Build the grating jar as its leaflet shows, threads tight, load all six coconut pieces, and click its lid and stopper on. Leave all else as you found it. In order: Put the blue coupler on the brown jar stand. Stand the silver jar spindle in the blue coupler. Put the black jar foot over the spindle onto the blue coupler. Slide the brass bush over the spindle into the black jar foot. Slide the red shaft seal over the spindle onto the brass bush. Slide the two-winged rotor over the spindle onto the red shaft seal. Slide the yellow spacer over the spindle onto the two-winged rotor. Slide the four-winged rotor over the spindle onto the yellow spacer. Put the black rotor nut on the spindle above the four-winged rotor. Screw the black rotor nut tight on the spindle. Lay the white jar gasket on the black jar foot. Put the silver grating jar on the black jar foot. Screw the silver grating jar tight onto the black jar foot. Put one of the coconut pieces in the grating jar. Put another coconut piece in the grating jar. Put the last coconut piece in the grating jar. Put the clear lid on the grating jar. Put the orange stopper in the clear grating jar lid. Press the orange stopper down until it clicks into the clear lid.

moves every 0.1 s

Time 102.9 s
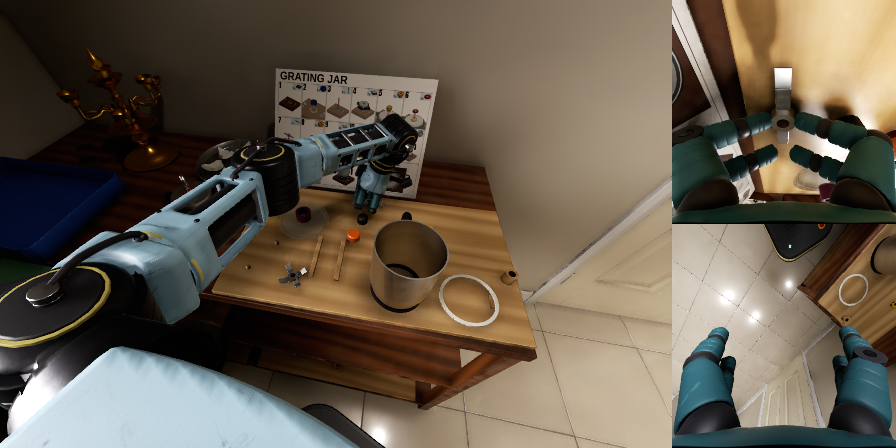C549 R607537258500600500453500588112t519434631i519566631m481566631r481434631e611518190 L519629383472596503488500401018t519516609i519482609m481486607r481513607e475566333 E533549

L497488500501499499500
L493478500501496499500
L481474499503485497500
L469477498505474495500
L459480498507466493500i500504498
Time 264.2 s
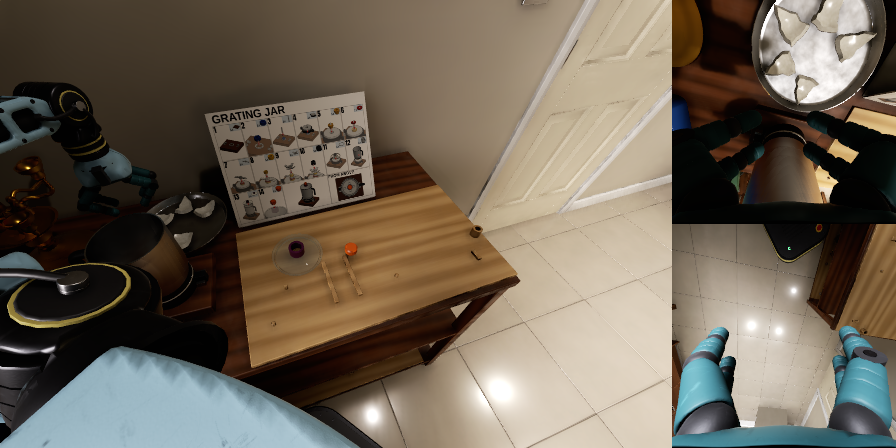C549 R607535258500600500453500588112t519434631i519566631m481566631r481434631e611517191 L391604356501600496585501552040t519528612i519472612m481472612r481528612e389540284 E533549

L482578528504478501500
L485569522503483501500
L489556514503488502500
L494535507
L497518502
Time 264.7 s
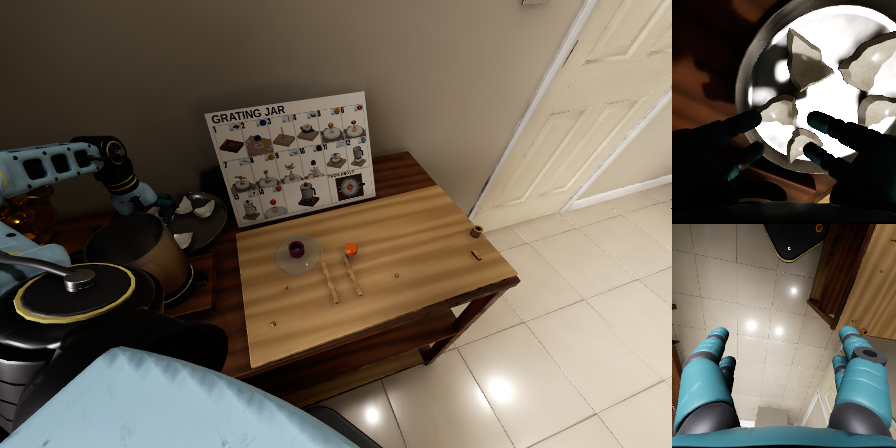C549 R607535258500600500453500588112t519434631i519566631m481566631r481434631e611517191 L385634366501600499569500572040t519528612i519472612m481472612r481528612e393547297 E533549

hold
hold
hold
hold
L499506499
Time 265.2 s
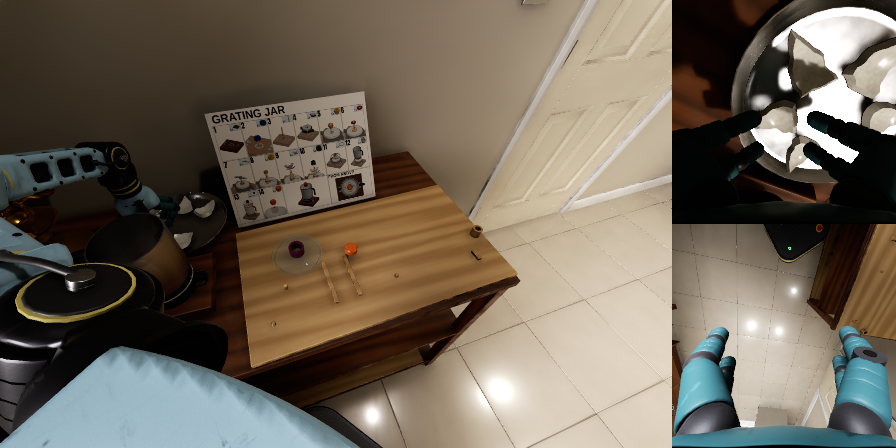C549 R607535258500600500453500588112t519434631i519566631m481566631r481434631e611517191 L384635366500600500568500573040t519528612i519472612m481472612r481528612e393548298 E533549

L498513498500501500500
L498519498
L498521498
L499520498501501500500
L500517498
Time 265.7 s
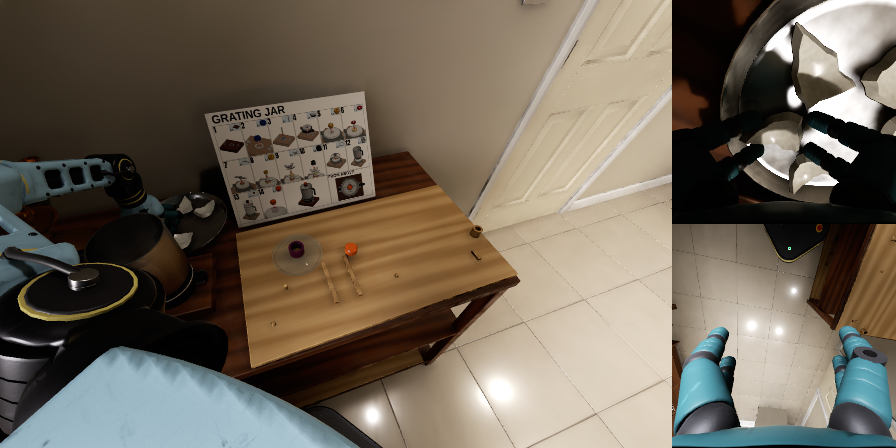C549 R607535258500600500453500588112t519434631i519566631m481566631r481434631e611517191 L384643366500600500569500572040t519528612i519472612m481472612r481528612e394550300 E533549

hold
L500505499
L500501499
hold
hold
Lt500497497i500503497m500503497r500497497
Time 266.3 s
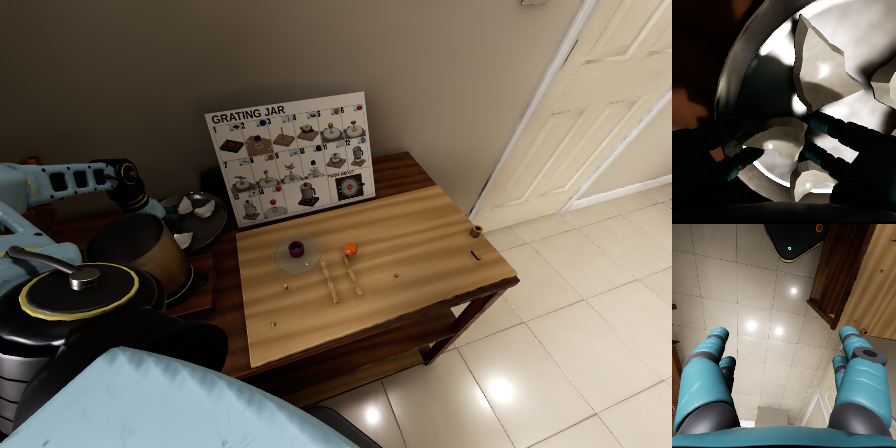C549 R607535258500600500453500588112t519434631i519566631m481566631r481434631e611517191 L383645366500600500570500572039t519528612i519472612m481472612r481528612e395550301 E533549

Lt500491497i500509497m500509497r500491497
L500501499t500490497i500509497m500509497r500490497
Lt500490499i500509499m500510499r500490499
L500500499m500506499r500494499
L500500499t500495500i500505500m500505500r500495500
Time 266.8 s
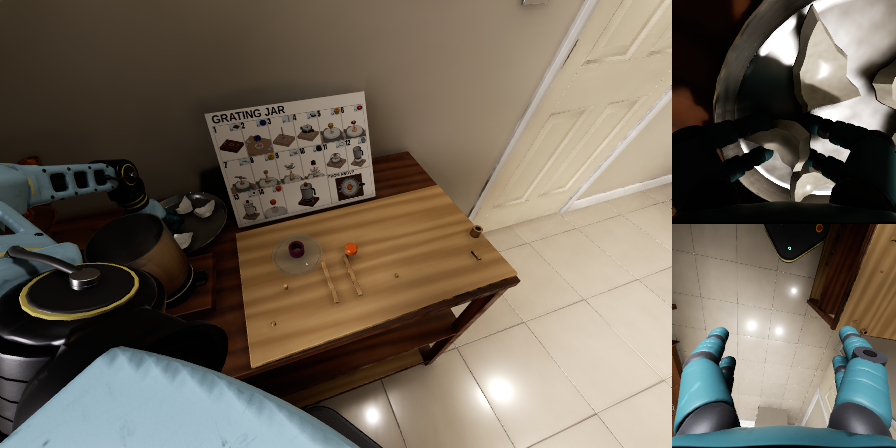C549 R607535258500600500453500588112t519434631i519566631m481566631r481434631e611517191 L383646366500600500570500572017t519516609i519482609m481483609r481517609e395550301 E533549

L500501499t500496500i500505500m500505500r500495500
Lt500496497i500507496m500507496r500493496
Lt500493494i500512491m500512491r500488491
Lt500493493i500512490m500512490r500489490
Lt500497497i500505496m500505496r500495496
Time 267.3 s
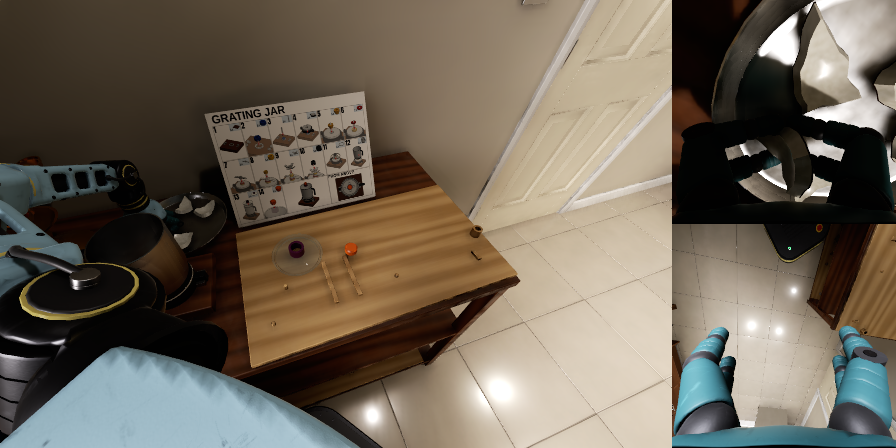C549 R607535258500600500453500588112t519434631i519566631m481566631r481434631e611517191 L383646366500600500570500572000t519508605i519494603m481494603r481506603e395551302 E533549

Lt500497501i500501503m500501503r500499502
L501498499t500499502i500499504m500498505r500501504
L501488499t500500502i500498503m500498504r500501503
L501475499t500500501i500499502r500500502e494495488
L505454498t500503501i500497502m500497502r500502501
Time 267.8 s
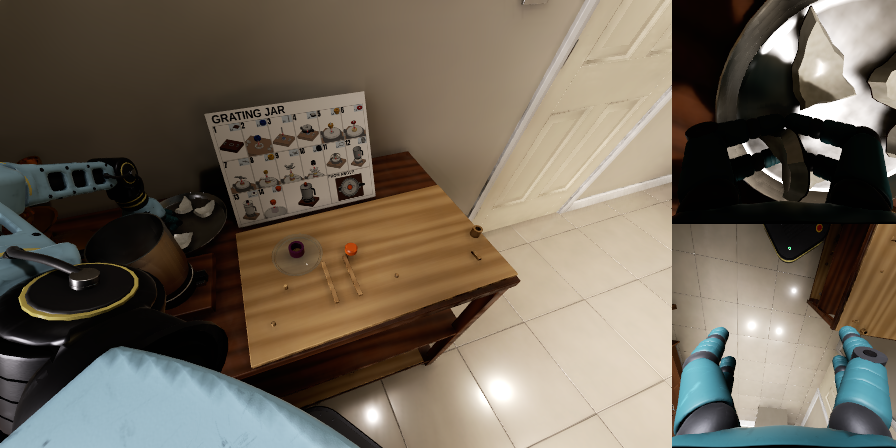C549 R607535258500600500453500588112t519434631i519566631m481566631r481434631e611517191 L384643366500600500570500572000t519508607i519493606m481493606r481507607e394550300 E533549

L510437495499500500500r500503501
L520426492i500497502r500503501
L529422488498500500500t500501501m500498501
L535422485497500500500t500501501i500498501
L537422482r500501501e496486480
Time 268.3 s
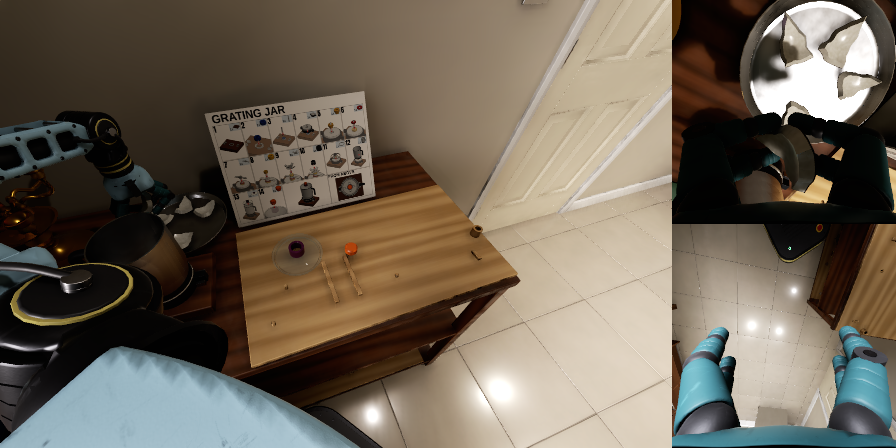C549 R607535258500600500453500588112t519434631i519566631m481566631r481434631e611517191 L392616363500600500570501572005t519511609i519490608m481490608r481510608e390542289 E533549

L537423478497500500500m500499501e497489481
L536425472497500500500e497491480
R500499498 L535433459496500500500r500501500e497490475
L533444446495500500500m500499500
L524463432494500501500
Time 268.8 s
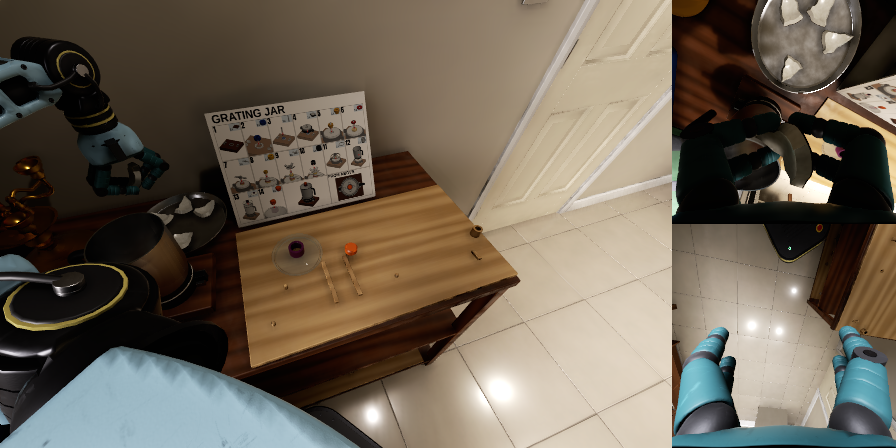C549 R607535258500600500453500588112t519434631i519566631m481566631r481434631e611517191 L405589353499600497570503572006t519511609i519489608m481489609r481511609e389537278 E533549

L515481425494500501500
L506497432495500500500
L501507446495500499500e503501453
L499509466
hold
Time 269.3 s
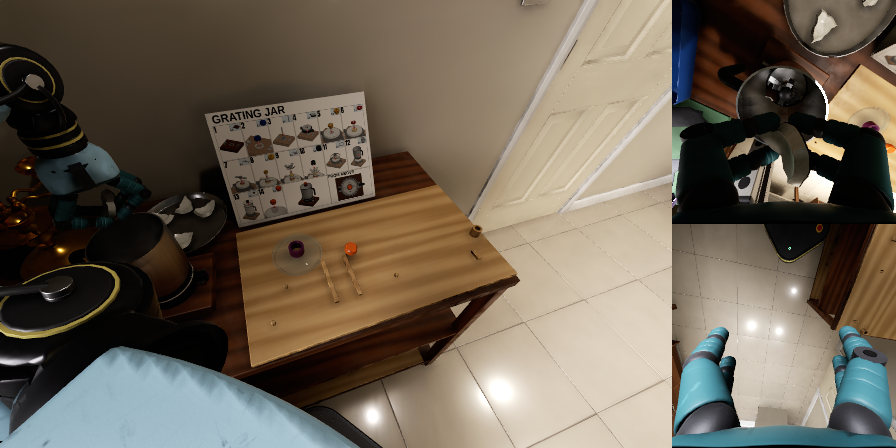C549 R607535258500600500453500588112t519434631i519566631m481566631r481434631e611517192 L409585327497600492570508571006t519511609i519489608m481488609r481512609e389535259 E533549

hold
hold
hold
hold
L500507498t500502501i500498501m500499501r500502501
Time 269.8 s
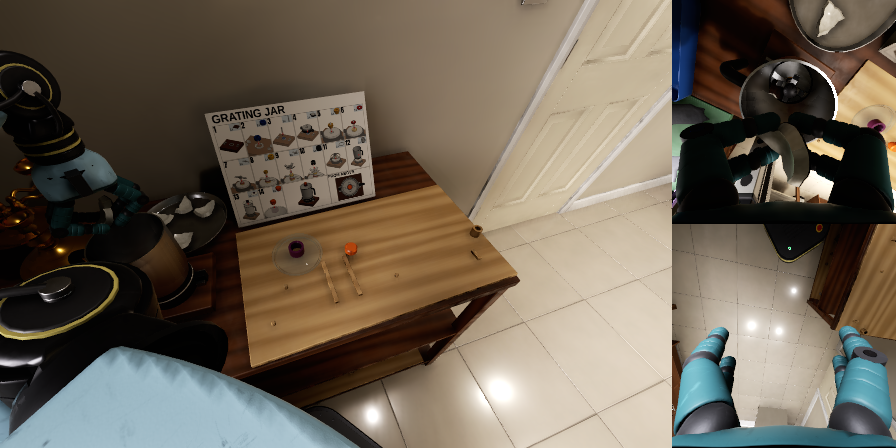C549 R607535258500600500453500588112t519434631i519566631m481566631r481434631e611517191 L409585325498599490570509571006t519511609i519489608m481488609r481512609e390535258 E533549

L499515497t500508502i500492502m500493502r500507502
L499522497t500514503i500486503m500486503r500514503
L499524496t500514502i500485503m500485503r500515503
L499524496
L499522496t500505501
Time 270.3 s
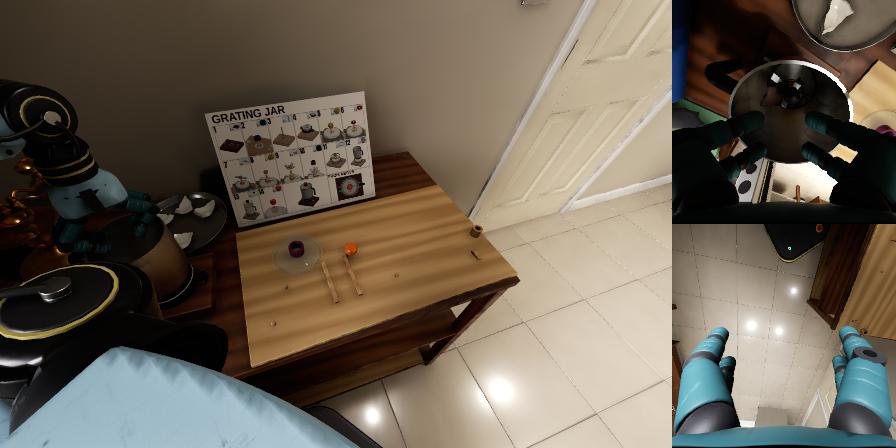C549 R607535258500600500453500588112t519434631i519566631m481566631r481434631e611517191 L409594324498599490570509571037t519527612i519474612m481474612r481527612e390536257 E533549

L499515497
L500508498
L500503499
hold
hold
hold
